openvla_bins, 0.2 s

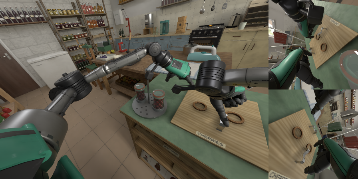R 335 84 326, 50 84 20, 64 -52 57, 57, tips 15 -2 125, 15 96 126, 6 44 74, -10 40 66, -21 39 60. L 225 -37 449, 39 42 82, -83 -23 51, 71, tips 15 12 123, 15 -105 124, 6 -43 75, -10 -40 66, -21 -39 60. Base. Camera 382, -14 -80 -58

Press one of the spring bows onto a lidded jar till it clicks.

128 128 128 128 128 128 138 128 128 128 128 125 128 128 128 128 128 128 128 128 128 128 128 128 128 128 128 128 189 128 128 128 128 128 128 128 128 128 128 128 128 128 128 128 128 128 128
